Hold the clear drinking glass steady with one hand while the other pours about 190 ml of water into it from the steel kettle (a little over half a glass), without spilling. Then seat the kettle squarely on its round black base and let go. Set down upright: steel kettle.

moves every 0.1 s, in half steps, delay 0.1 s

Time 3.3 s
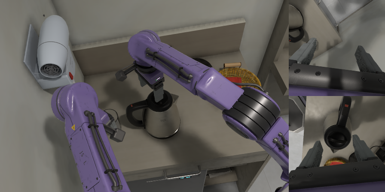C555 R483693389501600500444500583072e540630327 L450671330500600500438500422094e483631255

R444512493500542502500
R446514493500540502493
R452524495500536500500
R462536495500530500495
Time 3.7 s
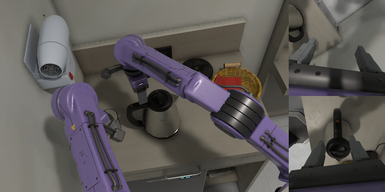C555 R473695388500600500468500595057e535637330 L450671330500600500438500422094e483631255

R474540497500520500500
R488536500
R496524501
hold
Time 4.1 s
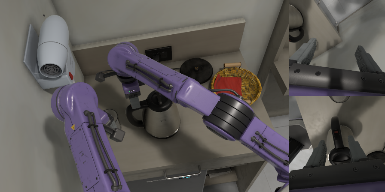C555 R468702387501600500479501598052e531642332 L450671331500600500438500422094e483631255

hold
hold
R500500498
R500506498
R502516500
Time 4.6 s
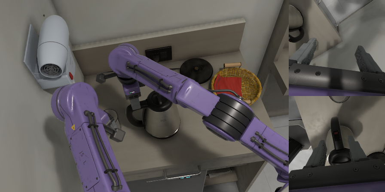C555 R468703387500600500479500598052e531642332 L450671331500600500438500422094e483631255

R502532502
R500546502
R500554500
R500554500
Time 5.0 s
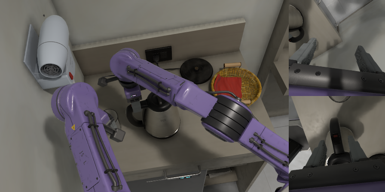C555 R468709388500600500479501598052e530643332 L450671331500600500438500422094e483631255

R500544500
R500530500
R500514500
hold
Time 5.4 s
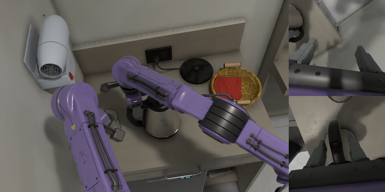C555 R468717388500600500479500598052e528645332 L450671331500600500438500422094e483631255

hold
R500500500502502500460
R500500500502502500460
R500498500500500500460
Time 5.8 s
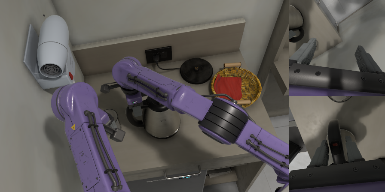C555 R468717388500600500479500598029e528645331 L450671331500600500438500422094e483631255

hold
hold
hold
hold
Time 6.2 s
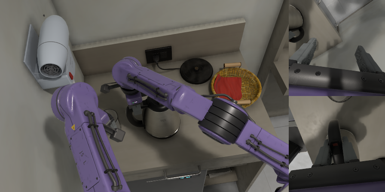C555 R468717388500600500479500598029e528645331 L450671331500600500438500422094e483631255

R501498496500494500500e506494501
R504498491500488500500e510486502
R505498485500480500500e514480501 L500502502502496498500
R508498481500474500500e515480497 L499508504506490499500
R511500478500466500500e518476500 L496512507511484498500
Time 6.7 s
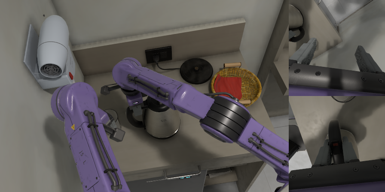C555 R469717386500600500472500596029e530643331 L450671331501600501439501421094e483631255

R513500474500460500500e521472498 L496516509515480499500
R516500471500456500500 L493520513519474498500
R518500473500454500500 L493526517521470496500
R519500475498452498500 L490528520524466494500
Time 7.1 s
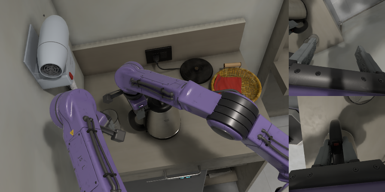C555 R471717381499600501449499586029e534637330 L449674333501599510451510414094e483628251

R521500478498452498500 L489528522525464495500
R523500478498452498500 L489528522525462495500
R524500480498452500500 L490528520526462493500
R526500483498452500500 L490526520526464493500
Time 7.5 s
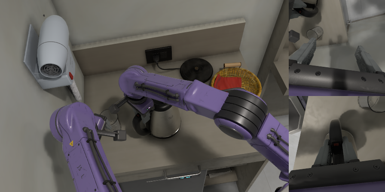C555 R474717378500600501429499571029e536634329 L447679336501597524469523408094e484626248

R527500487498452500500 L492524521526464493500
R527500489500454498500 L492522521526464493500
R528500491500452498500 L492522521524464493500
R530500494500454498500 L492522521524464493500
